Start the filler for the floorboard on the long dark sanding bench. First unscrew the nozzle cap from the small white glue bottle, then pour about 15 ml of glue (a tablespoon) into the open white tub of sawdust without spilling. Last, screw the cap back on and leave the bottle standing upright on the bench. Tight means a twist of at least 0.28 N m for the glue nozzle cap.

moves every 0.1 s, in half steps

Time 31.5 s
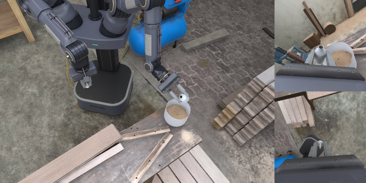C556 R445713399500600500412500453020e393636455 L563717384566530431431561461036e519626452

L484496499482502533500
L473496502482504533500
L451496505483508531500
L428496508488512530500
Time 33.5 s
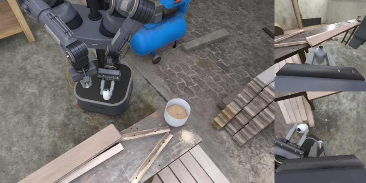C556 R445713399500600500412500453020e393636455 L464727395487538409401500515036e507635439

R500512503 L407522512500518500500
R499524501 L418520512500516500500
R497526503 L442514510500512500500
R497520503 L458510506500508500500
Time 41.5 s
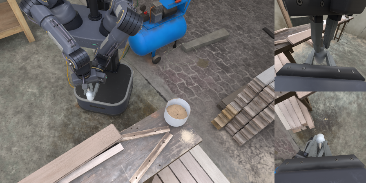C556 R445724400500600500403500474020e394639454 L444732397475539411404500527036e496643433

R497500503501588501500 L500498503499496501500
R499500504500602500500 L500496503499496501500
R497498503500606500500 L501496501497494500500
R497500503501608499500 L501496501497494500500
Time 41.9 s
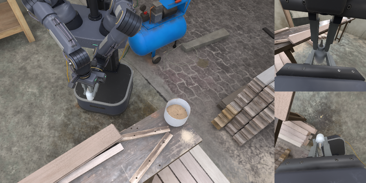C556 R445724400500600500410500544020e397637456 L444732397478538410403500524036e495644432

R497500503501610499500 L501498501500494500500
R497500503501610501500 L501496501499494501500
R497500503501608501500 L501496501497494500500
R497500503501610501500 L503498500497494500500
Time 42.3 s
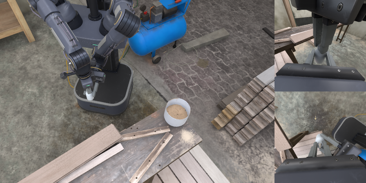C556 R445725400500600499470501595020e402635458 L444732397481539410402500520036e494644432

R494500503503610500500
R496500504503608500500 L503498500500494500500
R496500504501608501500
R494500506501608501500 L503498500499494501500
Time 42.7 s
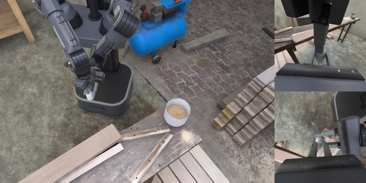C556 R445725399500600499549500587020e406633460 L444732397484539409402500518036e493645431

R496500507503610500500 L503498500499494501500
R496500507503608500500 L501498499497494500500
R497500506503610500500 L501498499499494499500
R497500506503610500500 L501498499500494500500
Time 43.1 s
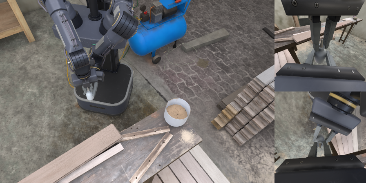C556 R445725399500600499594500533020e411632463 L444732397487538409401500514036e491646431

R497498506503606500500 L501498499499494501500
R499500507503606500500 L501498499499494501500
R499500507503608500500 L501498499500494500500
R499500507503610500500 L501498499499494499500
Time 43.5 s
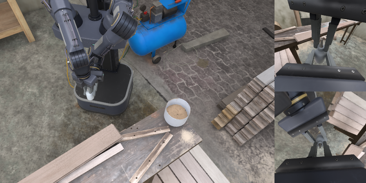C556 R445725399500600499584499445020e417632465 L444732397491539408400500510036e490646431

R499500507503606500500
R499500507503608500500e533508512 L500498500499496501500
R500500506503608500500 L500498500499494501500
R500500506503608500500 L500498500499494499500
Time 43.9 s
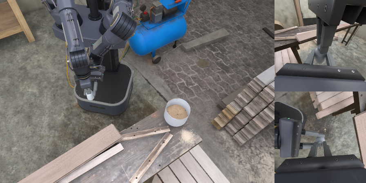C556 R445725399500600500518500402020e423633468 L445732397494538408400500506036e489647430

R499500504501608499500 L497498500499496499500
R499498504500606500500 L497498500497496500500
R500498506501594501500 L499498501499496501500
R500498506503576500500 L499498501500496500500
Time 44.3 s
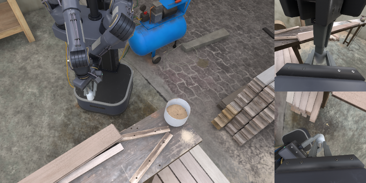C556 R445725400500600499446499416020e428635470 L445732397497538408400500504036e489648430

R500498503501558499500
R500498503501544499500
R500498503500526500500 L499498501497496500500
L500498503
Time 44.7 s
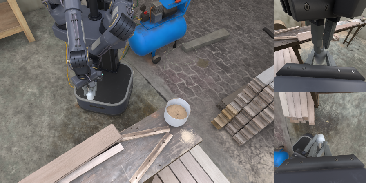C556 R445725400500600500423500437020e430636471 L445732397497538408400500503036e488648430

R499500501500504500500
L499498504500496500505
hold
R499498501 L500498503499498499500
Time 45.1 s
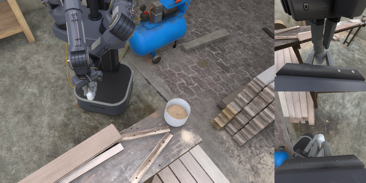C556 R445725400500600500422500437020e430636471 L445732397498539408400500503036e488648430

hold
hold
hold
L497498503
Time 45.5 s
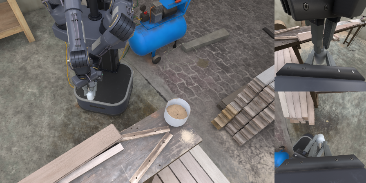C556 R445725400500600500422500437020e430636471 L445732397497538408400500503036e488648430

hold
hold
hold
hold
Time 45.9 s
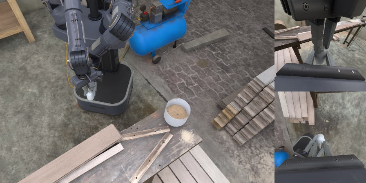C556 R445725400500600500422500437020e430636471 L445732397497538408400500503036e488648430

hold
hold
R499498501500504500516
hold
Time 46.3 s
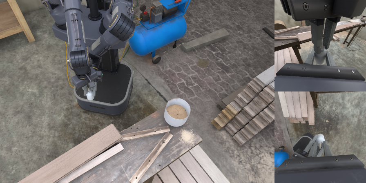C556 R445725400500600500422500437020e430636471 L445732397497538408400500503036e488648430

hold
hold
hold
hold
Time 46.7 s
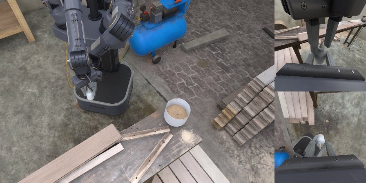C556 R445725400500600500421500438036e430636471 L445732397498538408400500502036e488648430

hold
hold
hold
R499484501
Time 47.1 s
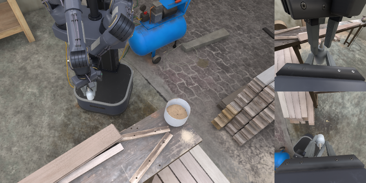C556 R445725400500600500421500439036e430636471 L445732397498538408400500502036e488648430

R499460501
R493436507496498499500
R485418510494496497500 L500498503
R465428522486494494500 L516498498500496500500
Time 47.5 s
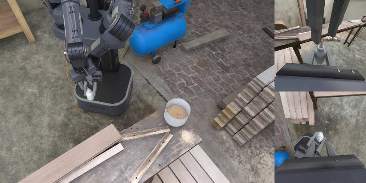C556 R443713400501600498422499437036e428629475 L445732397498538407400500502036e488648430

R442456533476490490500 L539498488500492500500
R427472543469488489500 L565498480500486500500
R426478545470488490500 L583498475500482500500e544484512
R430480543473488490500 L593498471500480500500e547482515
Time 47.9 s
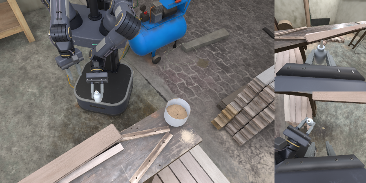C556 R430705408509597478427492432036e417610489 L458732393507538408400500492036e495646431

R433482540473488490500 L600498469500478500500e553482518
R445486533479490493500 L602498471500478500500
R461488526483494495500 L603498469500480500500
R476492516490496496500 L604500468500482500500
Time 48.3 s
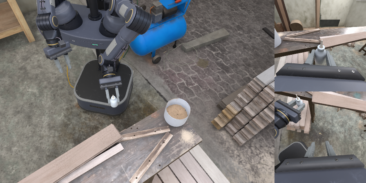C556 R418702415517591463431484429036e402600499 L480732385521538410403500477036e507642436

R489496509 L603500469500482500500
L600502469500482500500
L599502471499484499500
L599502471499486499500e530494518
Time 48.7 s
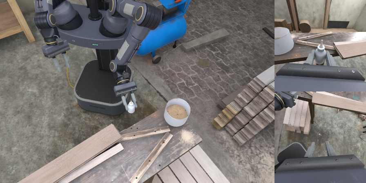C556 R417702416518591462432484429036e400599499 L503733378533538414407500464036e517641440

L599502471500486500500e526494517
L589508472500488500500
L575516472500490500500
L549526478500492500500
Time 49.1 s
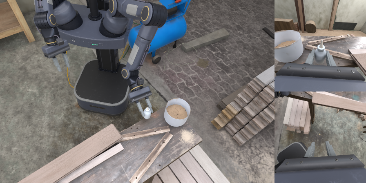C556 R417702416518591462432484429036e400600499 L522736371541538417410500456036e522642443

L522532486
L507530493
L500522497
L500518500
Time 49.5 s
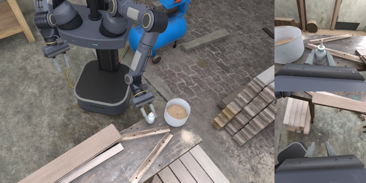C556 R417702416518591462432484429036e400600499 L525742369542538418411500455036e523649440

L499518501
L499512501
hold
L499500501
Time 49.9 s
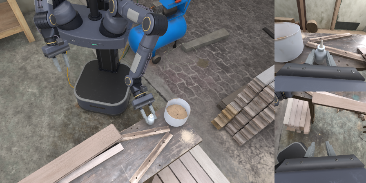C556 R417702416518591462432484429036e400600499 L526745369542538418411500454036e524651439

hold
L497500503500500500521
hold
hold
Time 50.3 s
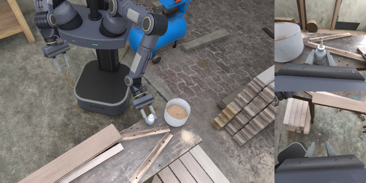C556 R417702416518591462432484429036e400600499 L525745369542538418411500454043e524651439

L499498501
hold
L497486506
L493470513
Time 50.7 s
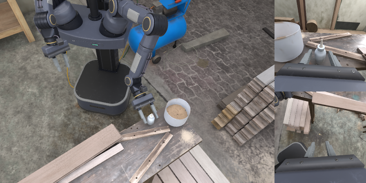C556 R417702416518591462432484429036e400600499 L525745369542538418411500454057e524651440

L487458521
L486452528
L482442538
L476432547
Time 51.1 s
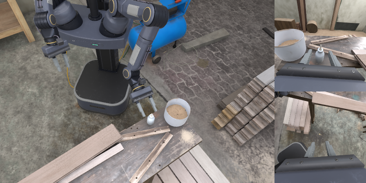C556 R417702416518591462432484429036e400600499 L522735375542538418411500455057e523641444

L472428551e486432534
L472428551e482432538
L479440544
L483452534
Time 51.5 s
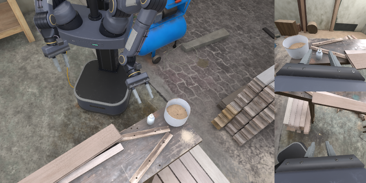C556 R417702416518591462432484429036e400600499 L517720385542538418411500455057e521627452

L490470521
L494486509
hold
hold
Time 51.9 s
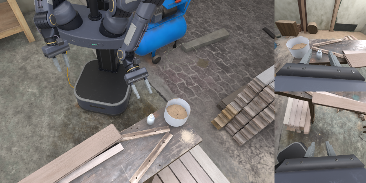C556 R417702416518591462432484429036e400600499 L516717388542538418411500455057e520624455

hold
hold
hold
hold
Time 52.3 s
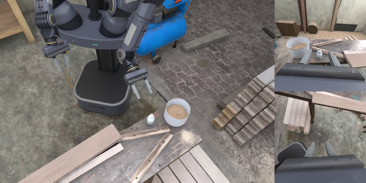C556 R417702416518591462432484429036e400600499 L516717388542538418411500454057e520624455

hold
hold
hold
hold
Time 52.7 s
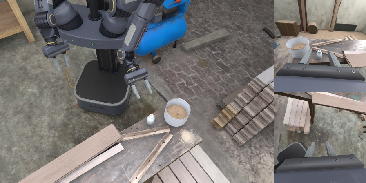C556 R417702416518591462432484429036e400600499 L516717388542538418411500454057e520624455

hold
hold
hold
hold
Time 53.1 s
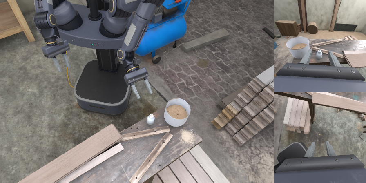C556 R417702416518591462432484429036e400600499 L516717388542538418411500454057e520624455

done
